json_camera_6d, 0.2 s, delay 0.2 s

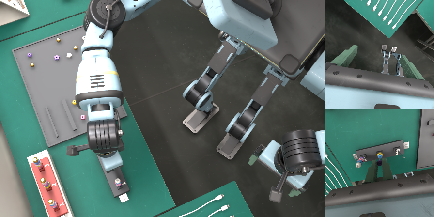R -151 144 1237, -4 40 92, -42 -84 34, 13. L 270 165 1077, -4 39 92, -77 -60 22, 110. Base. Camera 2099, 4 -39 -92
{"right": {"position": [-0.151, 0.144, 1.237], "rotation": [-0.905, 0.373, -0.204, -0.423, -0.839, 0.341], "gripper": 0.013}, "left": {"position": [0.270, 0.165, 1.077], "rotation": [-0.643, 0.694, -0.324, -0.765, -0.605, 0.221], "gripper": 0.110}, "base": [0.000, 0.000, 0.000]}

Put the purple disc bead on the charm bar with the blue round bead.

{"right": {"position": [-0.151, 0.151, 1.254], "rotation": [-0.905, 0.373, -0.205, -0.423, -0.839, 0.342], "gripper": 0.010}, "left": {"position": [0.270, 0.165, 1.077], "rotation": [-0.643, 0.694, -0.324, -0.765, -0.605, 0.222], "gripper": 0.110}, "base": [0.000, 0.000, 0.000]}
